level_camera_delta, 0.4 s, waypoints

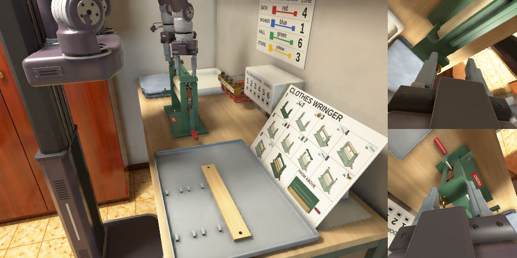R -41 299 1046, 1 100 0, -98 1 19, 54. L -117 296 1311, 0 100 1, -52 1 -85, 54. Base. Camera 592, -2 47 88, 100 3 0

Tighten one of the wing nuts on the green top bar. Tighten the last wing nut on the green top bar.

R480500515500482501499 L475500485500483500499 B500500500
